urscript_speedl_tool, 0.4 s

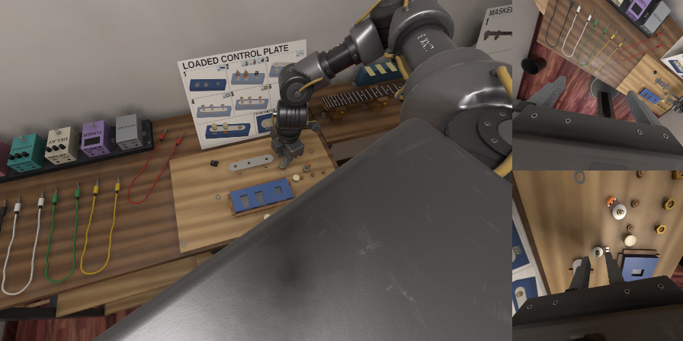R 90 680 435, 0 100 0, 51 0 -86, 28. L -519 247 210, 0 100 0, 81 0 58, 110. Head -36 60. Camera 747, 0 87 50, 100 0 0

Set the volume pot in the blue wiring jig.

speedl(in_tool([0.000, -0.001, 0.041, 0.00, 0.00, 0.00]), a=5) # right
rq_move(214) # right
speedl(in_tool([0.000, 0.000, 0.000, 0.00, 0.00, 0.00]), a=5) # left
rq_move(0) # left
set_head([0.00, 0.00])
